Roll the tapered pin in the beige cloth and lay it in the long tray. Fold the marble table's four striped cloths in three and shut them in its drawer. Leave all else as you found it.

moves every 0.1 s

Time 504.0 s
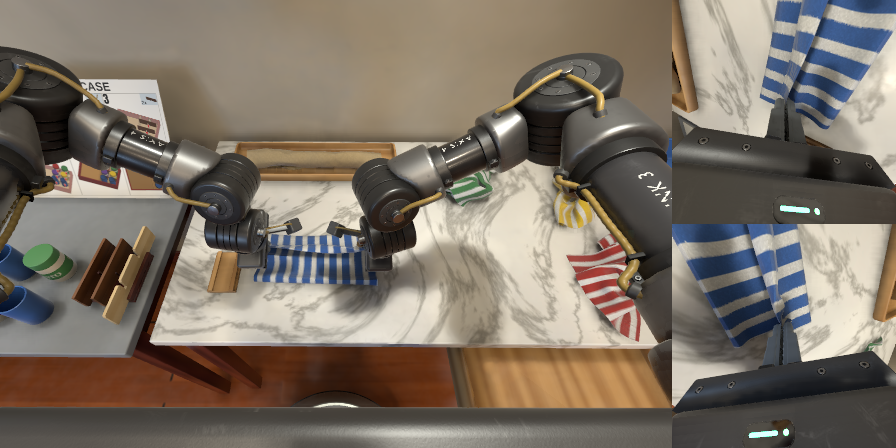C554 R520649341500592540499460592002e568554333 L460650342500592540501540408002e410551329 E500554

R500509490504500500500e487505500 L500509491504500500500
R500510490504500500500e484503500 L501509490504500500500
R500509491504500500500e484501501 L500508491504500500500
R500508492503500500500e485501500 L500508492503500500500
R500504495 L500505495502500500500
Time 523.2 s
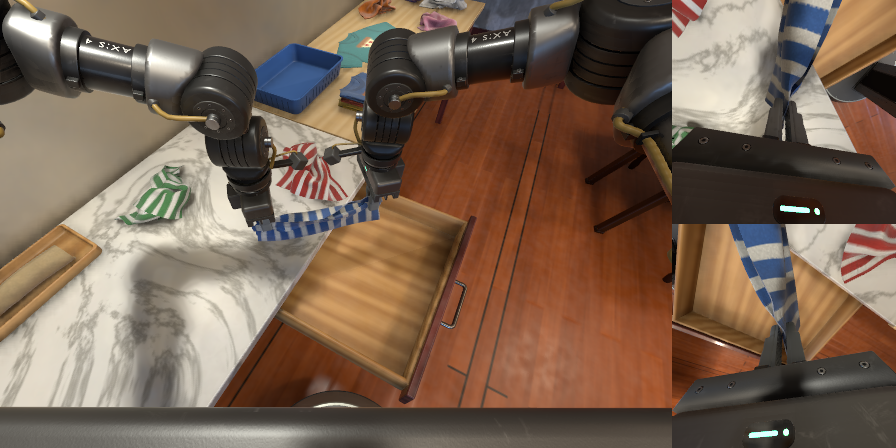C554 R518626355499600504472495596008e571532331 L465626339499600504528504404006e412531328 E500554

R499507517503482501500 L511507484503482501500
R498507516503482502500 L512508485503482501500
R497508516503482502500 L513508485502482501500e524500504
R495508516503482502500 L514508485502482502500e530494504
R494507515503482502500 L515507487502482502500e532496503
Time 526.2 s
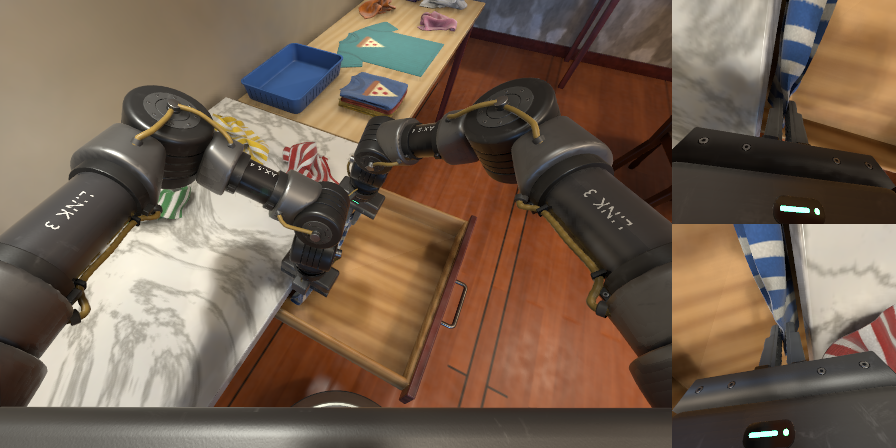C554 R509667374484598508413482547008e557561332 L482667324485598508587517453006e445564331 E500554

R505514498 L505514498500500501500
R507514496 L507513496
R508512496501500501500 L509512496501500501500
R510512495501500502500 L510512495501500501500
R511512494501500502500 L510512494501500502500
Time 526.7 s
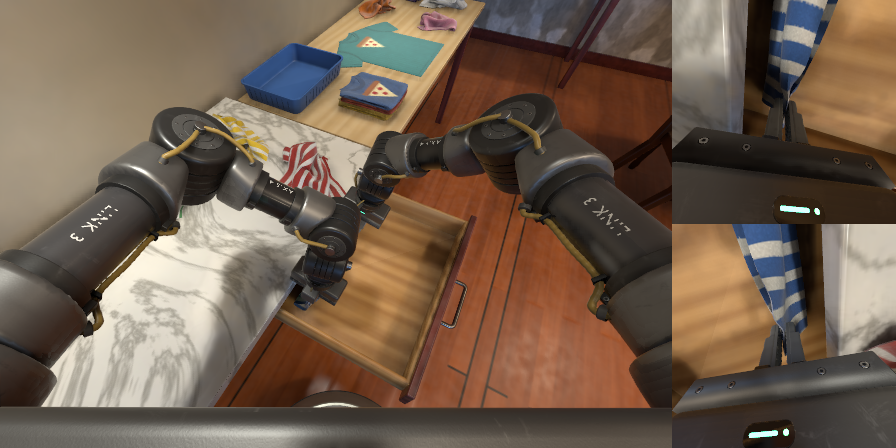C554 R513673372483598509414481547008e560566331 L486673323483598509586519453006e450570329 E500554

R511511494501500502500 L510511493501500502500
R511510494501499502500 L511510494
R511509494e512502499 L511510494501500501500
R511509493501500502500e511501500 L512509493502500502500
R512508493 L512507493502500502500
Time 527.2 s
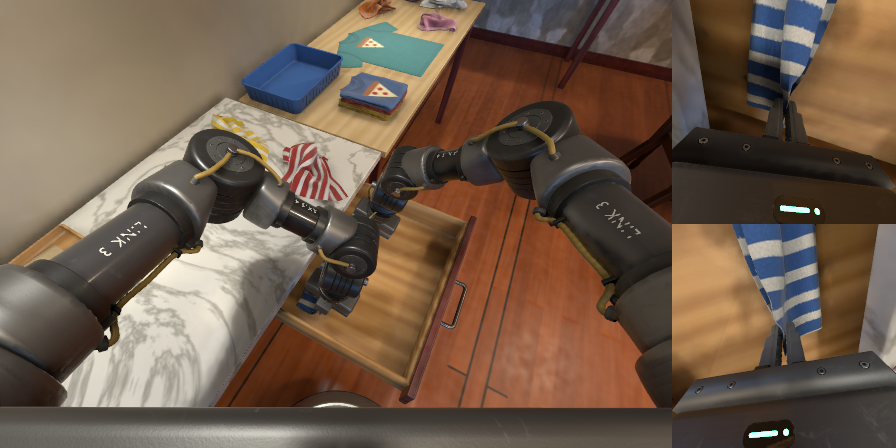C554 R520680368479597511414477546008e567568331 L493680319480597511585523453006e459575325 E500554

R513507493501500502500 L512507493501500502500
R512505493501500502500 L512506493501500502500
R511505494501500502500 L511505494
R506503496e506499500 L507502496501500501500
hold
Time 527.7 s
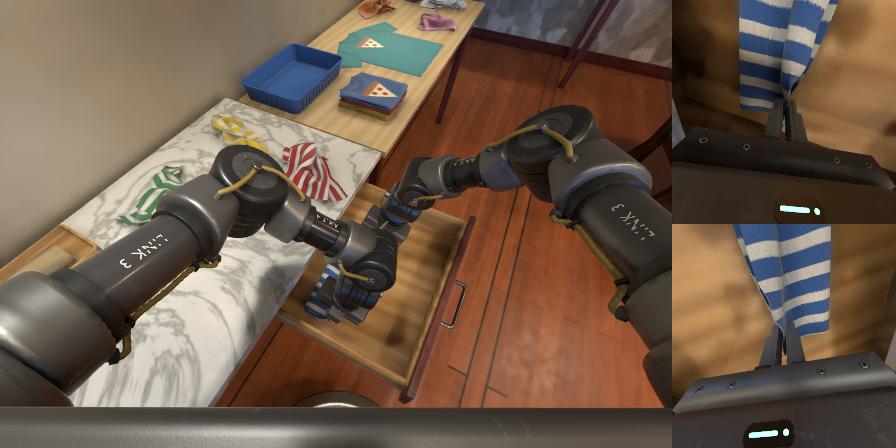C554 R524682366477597512415474546008e574569330 L497682316477597512585526454006e467579322 E500554

hold
L499500500
hold
hold
L500500500500500500510
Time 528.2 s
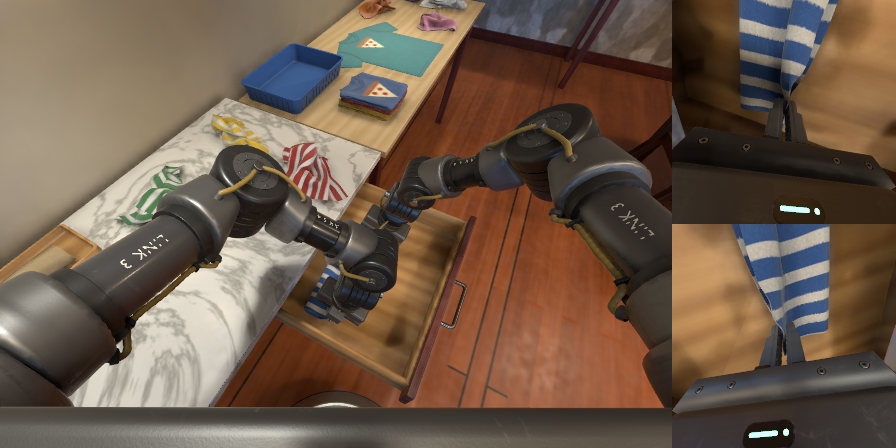C554 R524682366477597512415474546008e574569330 L497682316477597513585526454006e467579321 E500554

R502500500500500500505 L501500499500500500504
R503500499500500500511 L503500498500500500513
R504499498 L504500498
R505499498501500500513 L504500498500500500515
R505499498 L504500498
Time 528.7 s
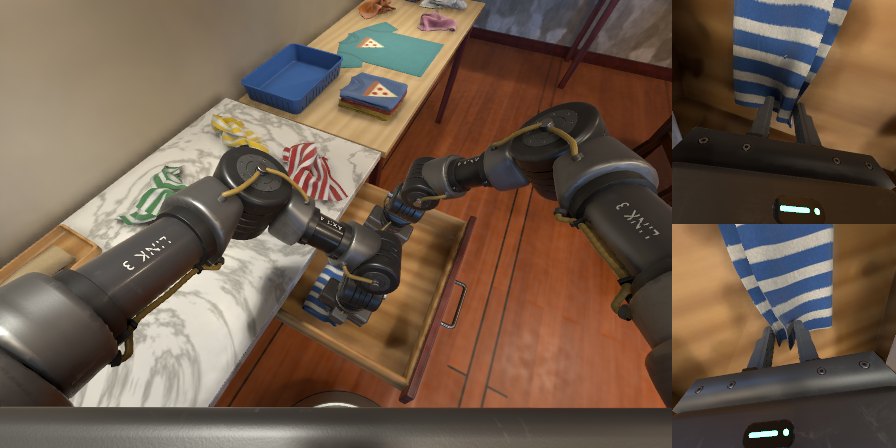C554 R526682365477596512415474546029e575568330 L499682316477597513585526454029e468579321 E500554

R504500497500500499503 L505500497500499500503
R505500497 L506499497
R507500497 L507499496
R510499496 L509500495499500499500
R511499494499500499500 L510500494
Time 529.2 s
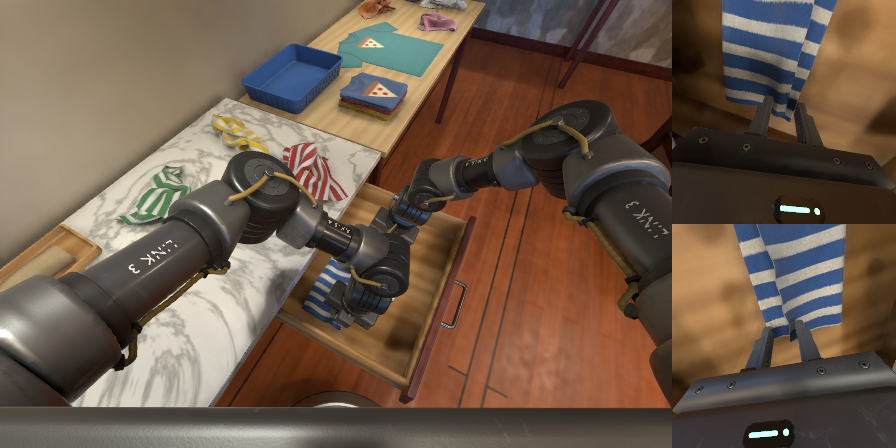C554 R529682363478597512415474546032e578568330 L503682314478597512585525454032e471580319 E500554

R511500493 L511500494499500499500
R510500493499500499500 L511500493
R511500494 L511500494500500499500
R511499495500500499500 L511499494500500498500
R509496495499500498500 L509496495
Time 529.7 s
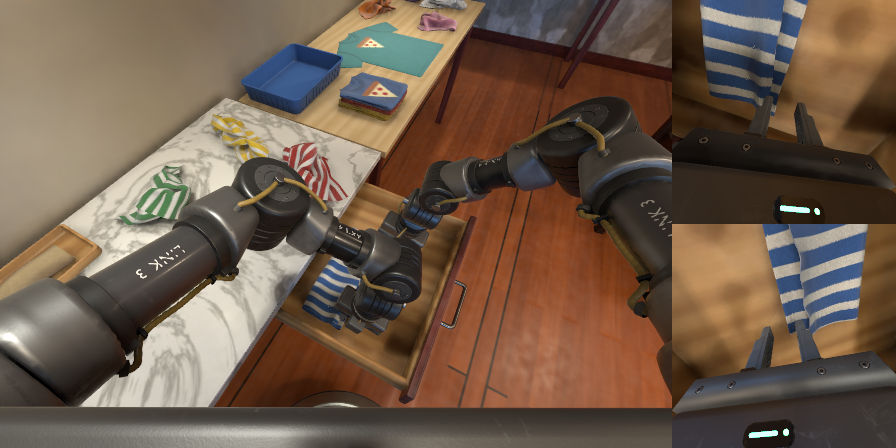C554 R536682360480597511414477546032e583566329 L509682310480597511586523454032e475581317 E500554

R506492496499500498500 L507492496499501498500
R504484497498500497500 L504484498498501497500
R502477499498500496500 L501477500498500496500
R500474499498500495500 L498473500498500495500
R501474499497501495503 L496473501497501495503
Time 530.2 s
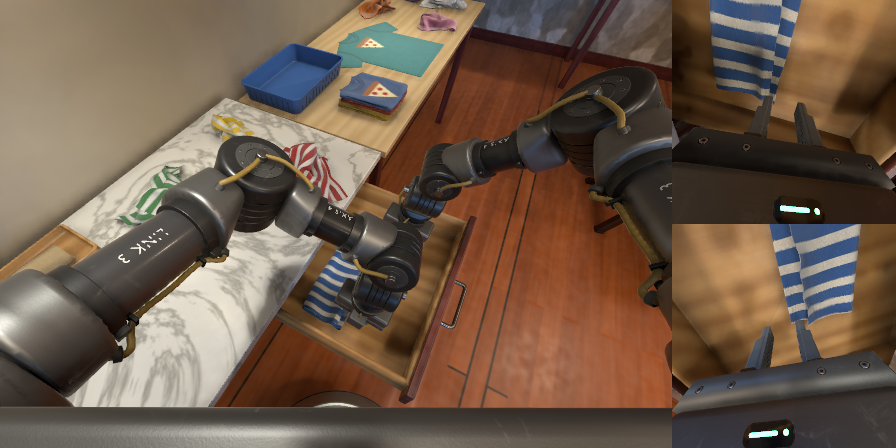C554 R537673359485599509413483547032e583558331 L510673309486599508587517453032e471575321 E500554

R502474499497505496500 L490473502497505497500
R503474499497510497505 L485471503497510498504
R504476498497513498500e501480500 L481470504497513498500e478466514
R505476498498515498503 L477470506497514498503e475459514
R505475498498515497500 L475470506497515498500e471463512
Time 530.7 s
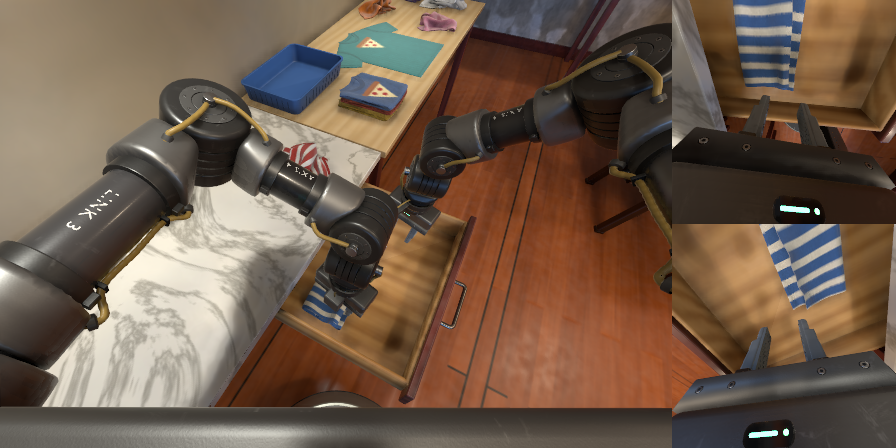C554 R540658358492600506424490565040e583547331 L500656312492600505576509435039e459560329 E500554

R504476498497515497500 L475470506497515498500
R504476498497514498500e506488498 L475469505497515498500
R504476498497515498505e508492498 L475469506498515497505
R505476498497515497500e506491498 L475470505498514498500
R505476498498515497500 L475470506497514498500
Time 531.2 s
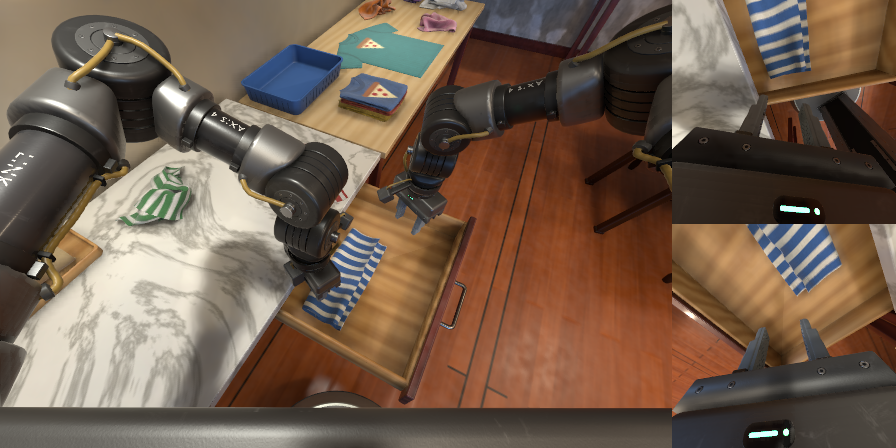C554 R542647357497600502442496582045e586541330 L488642314497600503558504418044e440545332 E500554

R504475498498514498500 L474472505497515498500
R503473500498515498500 L472473506498515498500
R502472501498516499500 L470476506499516499500
R502471501499517500500 L467478507499517500500
R502471502500516500500 L467480507500516501500
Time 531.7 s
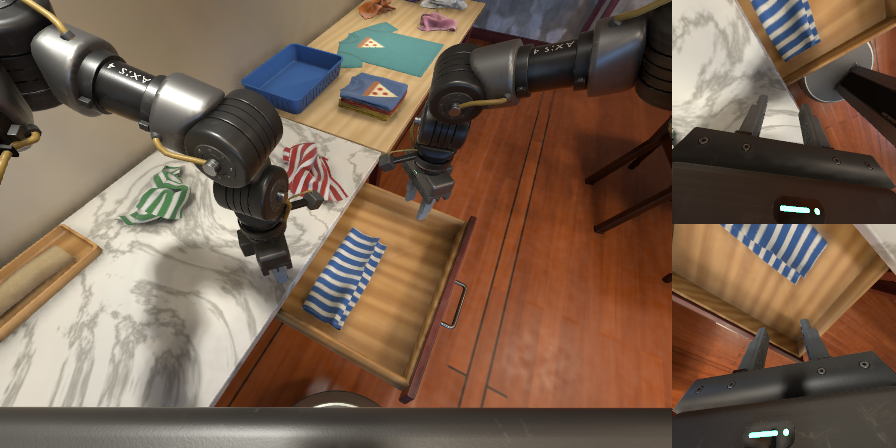C554 R544631357500600500471500596045e588532328 L471626318501600500529500404044e419533330 E500554

R502471502500516500500 L467480507500516501500
R501471503500516500500 L468481507500516501500
R501475502500514500500 L471483506500514500500
R501481502500511500500 L477487505500511500500e476487488
R501487501500508500500 L484491503500507500500
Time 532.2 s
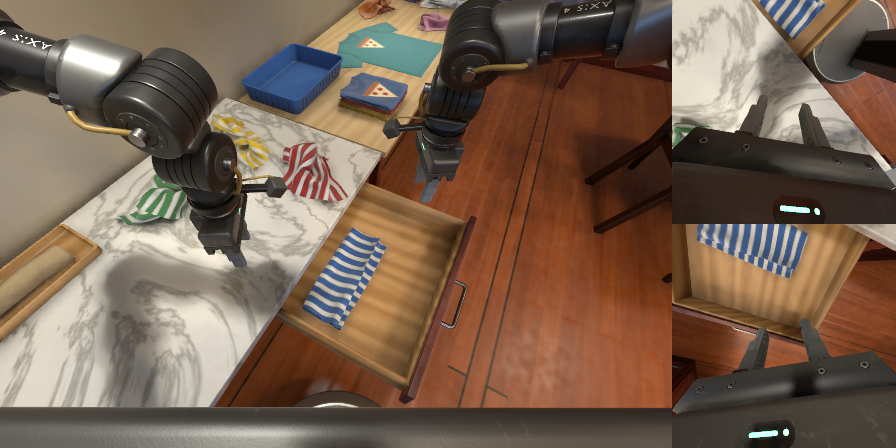C554 R544618359500600500495500600045e591524326 L457618321500600500505500400044e402525323 E500554

R501493501 L493495501500504501500
L498498501
hold
R500500500
hold
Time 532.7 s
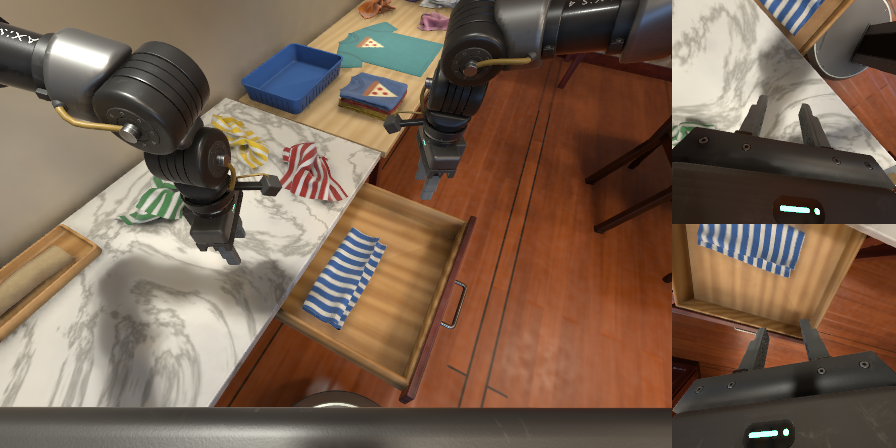C554 R544617359500600500497500600045e591523326 L456617321500600500502500400044e400524322 E500554

hold
L500501499
R499499500
hold
hold
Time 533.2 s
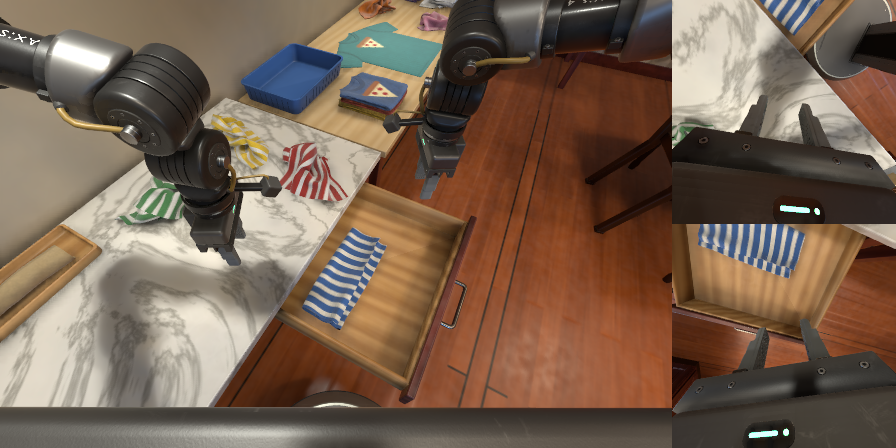C554 R544617359500600500497500600045e590523326 L456617321500600500502500400044e400524322 E500554

hold
B504500500
B516500500
B531500500
L499502505 B544500500
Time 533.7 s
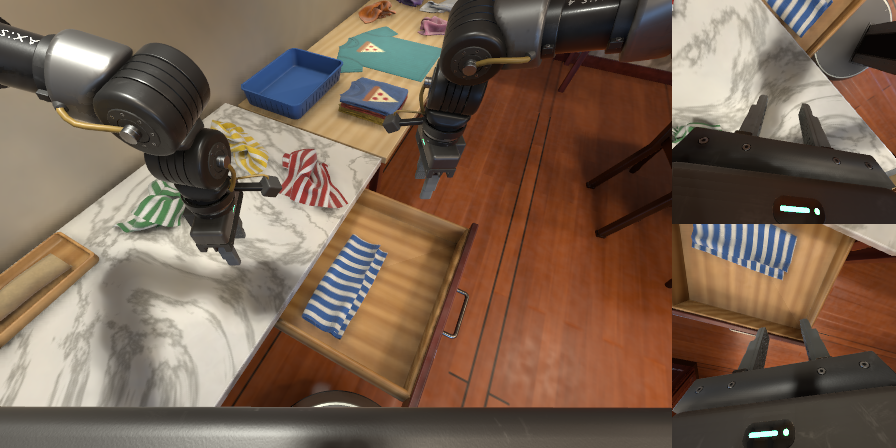C553 R544616359500600501497499600045e590523325 L456617322500600501502501400044e400524322 E500554

B550500499
B548500499
B540500500
B526500500
hold
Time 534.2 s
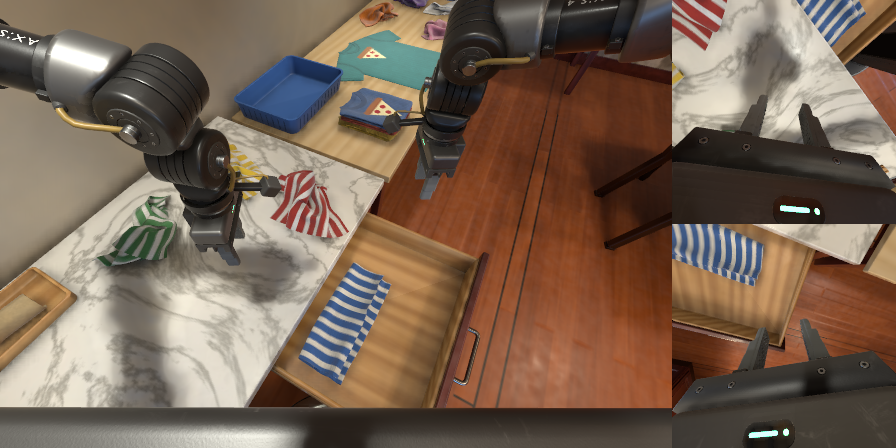C554 R544617358500600500497500600045e590523324 L455618321500600499502499400044e400524320 E500554

R500497494
hold
hold
hold
hold
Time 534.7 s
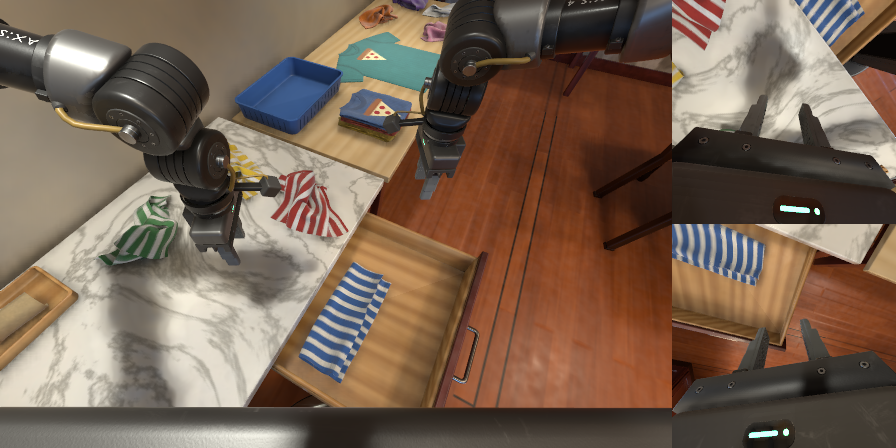C554 R544617358500600500497500600045e590523325 L455617321500600500502500400044e400524322 E500554

hold
hold
hold
hold
R499501501500503500500 L500501503
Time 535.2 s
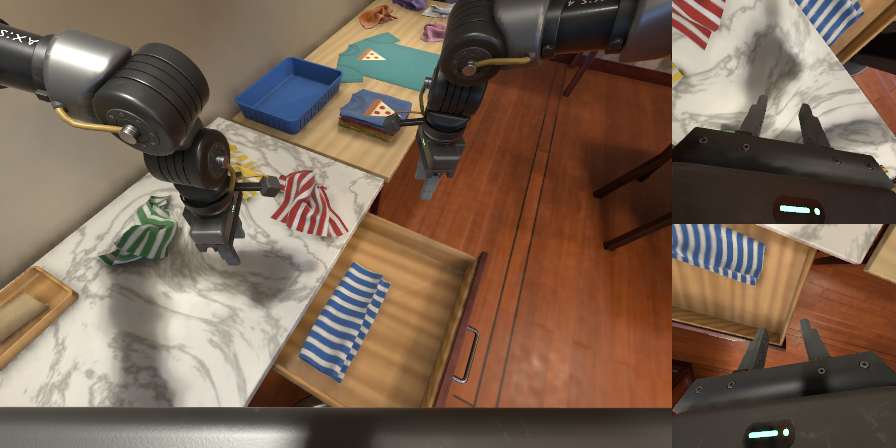C554 R544617359500600501497499600045e590523326 L455617321500600500502500400044e400524322 E500554

R497501501500506500500 L500501505500501500500
R495501501500509500500 L501501506500502500500
R493501501500512500500 L501502508500502500500
R492502501500515500500 L501503511500503500500
R491502502500517500500 L501503513500503500500
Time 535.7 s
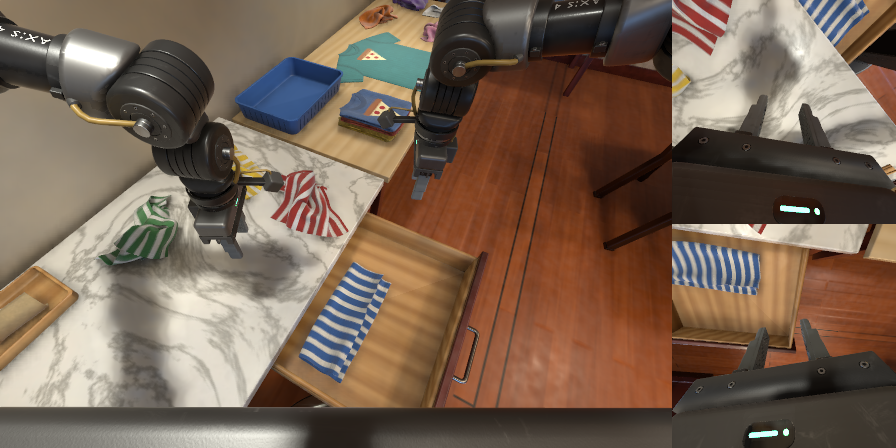C554 R541617359500600500515500599045e588525327 L456618325500600500499500400044e400525323 E500554

R490502502500518500500 L502503513500503500500
R490502501500517500500 L502503513500503500500
R490502501500517500500 L501503513500504500500
R490502502500518500500 L501503513500504500500
R490503502500518500500 L502503513500503500500
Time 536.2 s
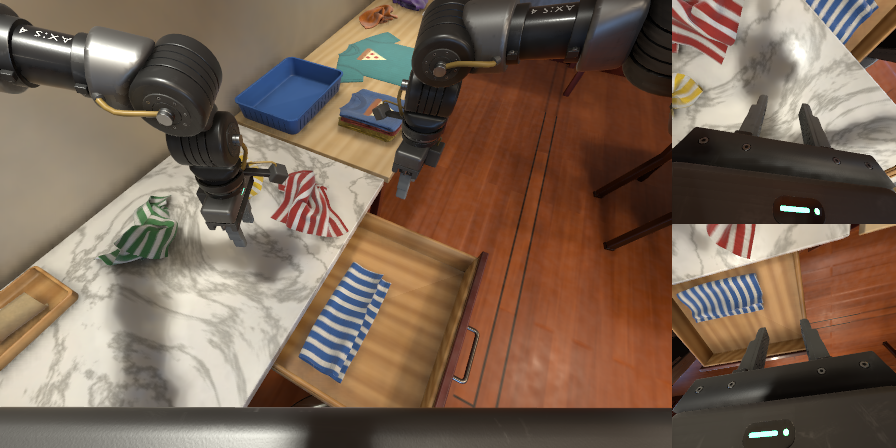C554 R536618360500600500546500589045e584528329 L456620332500600499493499400044e401527324 E500554

R490503501500518500500 L502503513501503500500
R490502501500518500500e489499502 L502503514501503500500
R490502502500518500500e488495501 L501503514500503500500
R490502502500518500500e489497501 L501503513500503500500
R490502501500518500500e491503502 L501504512500504500500
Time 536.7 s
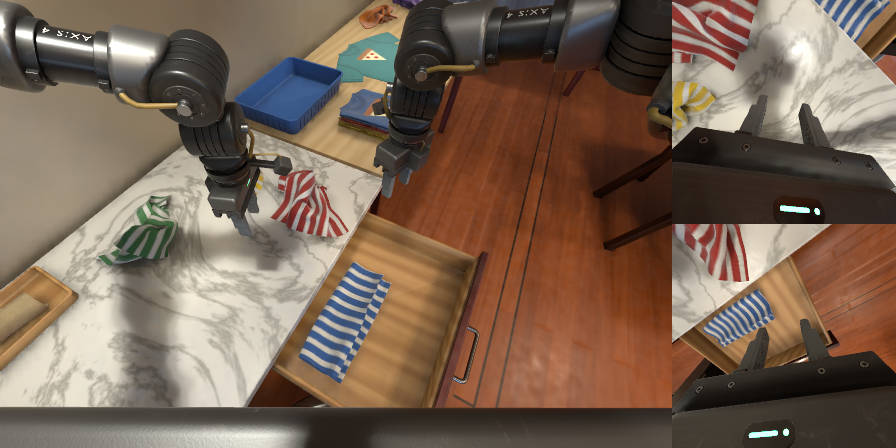C554 R530620361500600500575500566045e578528330 L457622340500600500486500401044e404529325 E500554

R490502502500518500500 L502504513500504500500
R491502502500517500500 L502503513500503500500
R490502502500517500500 L502503513501503500500
R489502501500518500500e489500501 L502503513501503499500
R490503501500518500500e487499501 L501503513500503499500
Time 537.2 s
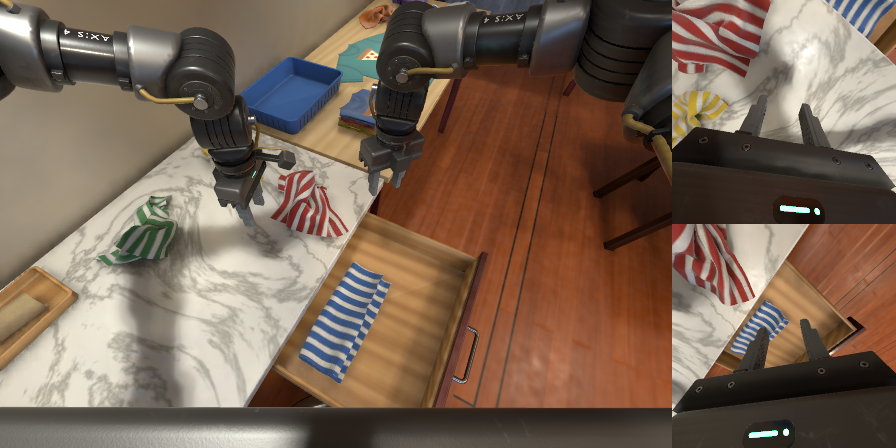C554 R525621362500600500592500538045e573531331 L458624347500600500480500402044e406530326 E500554

R491502502500518500500e490501501 L501503513500503500500
R490504501500518500500e490506502 L502504513500504500500
R490506501500517500500e491508502 L502505513500504500500
R490508501500517500500e491509502 L502507512500503500500
R489508501500518500500 L502508511501503500500
